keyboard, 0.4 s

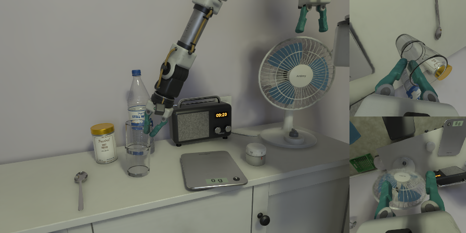R 412 -55 717, 0 100 0, -96 0 -28, 72. L -86 219 650, -43 90 2, -87 -42 27, 4. Camera 360, -1 26 96, 100 5 0

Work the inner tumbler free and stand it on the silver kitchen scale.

L> a1 s6 i11 l3 x4
